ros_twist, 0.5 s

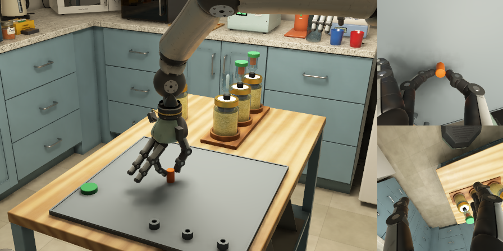R 492 -322 333, 0 0 -100, 0 100 0, 126, tips 0 -75 145, 23 74 147, 0 74 147, -23 74 147. L 560 366 48, -1 0 -100, -28 -96 0, 19, tips 0 20 145, 23 -100 132, 0 -17 147, -23 -103 129. Base. Camera -146 1094 615, 61 -68 -40, -74 -67 1

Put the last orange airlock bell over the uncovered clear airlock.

right_twist: {linear: {x: 0.000, y: 0.000, z: 0.000}, angular: {x: 0.00, y: 0.00, z: 0.00}}
right_gripper: {position: 0.126}
right_thumb: {thumb_x: 0.000, thumb_y: 0.000, thumb_z: 0.000}
right_index: {index_x: 0.000, index_y: 0.000, index_z: 0.000}
right_middle: {middle_x: 0.000, middle_y: 0.000, middle_z: 0.000}
right_ring: {ring_x: 0.000, ring_y: 0.000, ring_z: 0.000}
left_twist: {linear: {x: 0.000, y: 0.000, z: 0.000}, angular: {x: 0.00, y: 0.00, z: 0.00}}
left_gripper: {position: 0.002}
left_thumb: {thumb_x: 0.000, thumb_y: -0.007, thumb_z: -0.003}
left_index: {index_x: 0.000, index_y: 0.014, index_z: 0.011}
left_middle: {middle_x: 0.000, middle_y: 0.013, middle_z: -0.005}
left_ring: {ring_x: 0.000, ring_y: 0.015, ring_z: 0.011}
cmd_vel: {linear: {x: 0.000, y: 0.000}, angular: {z: 0.000}}
